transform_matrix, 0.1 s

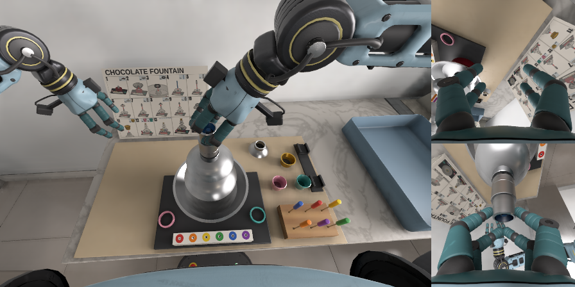R 358 13 386, 14 56 -82, -97 26 1, 31, tips 19 -22 131, 19 25 131, -19 6 126, -19 -7 126. L 483 280 279, 11 -23 -97, 91 42 0, 65, tips 18 40 131, 19 -41 131, -19 -40 131, -19 40 131. Base. Head -3 54. Camera 127 -3 642, 59 -3 -81, -5 -100 0
right matrix: -0.219 -0.966 0.139 0.358 -0.790 0.259 0.556 0.013 -0.573 0.012 -0.820 0.386; gripper: 0.031; thumb: 0.019 -0.022 0.131; index: 0.019 0.025 0.131; middle: -0.019 0.006 0.126; ring: -0.019 -0.007 0.126
left matrix: -0.406 0.907 0.107 0.483 0.877 0.420 -0.234 0.280 -0.257 -0.001 -0.966 0.279; gripper: 0.065; thumb: 0.018 0.040 0.131; index: 0.019 -0.041 0.131; middle: -0.019 -0.040 0.131; ring: -0.019 0.040 0.131
base: 0.000 0.000 0.000
head: -0.047 0.941

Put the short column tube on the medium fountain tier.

right matrix: -0.220 -0.966 0.139 0.358 -0.790 0.260 0.556 0.013 -0.573 0.013 -0.820 0.379; gripper: 0.016; thumb: 0.019 -0.009 0.127; index: 0.019 0.003 0.124; middle: -0.019 0.002 0.124; ring: -0.019 -0.003 0.124
left matrix: -0.407 0.907 0.107 0.483 0.877 0.420 -0.233 0.280 -0.257 -0.001 -0.967 0.279
head: -0.049 0.941
